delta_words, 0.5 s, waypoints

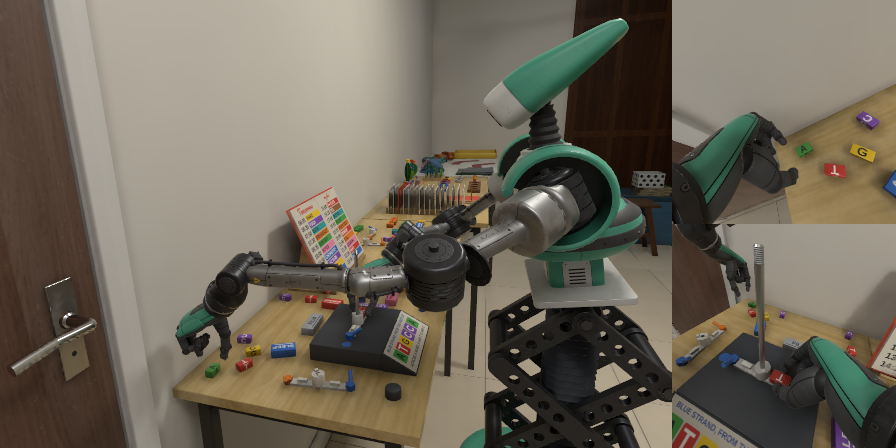R 43 458 941, -16 86 -48, -98 -6 21, 5, tips 15 33 125, 15 61 125, 7 45 63, -10 43 56, -22 41 51. L -267 452 768, 5 99 16, 96 0 -26, 24, tips 15 -19 124, 15 -74 126, 7 -43 74, -10 -40 66, -21 -39 60. Base. Camera 519, -1 25 97, 100 4 0

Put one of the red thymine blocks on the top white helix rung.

R right 0 tipaway 0 open 3t500498500i500501500m500500500r500500500l500500500 L left 10 down 34 away 22 cw 1 close 9t500492500i500508499m500500500r500500499l500500499 B500500500
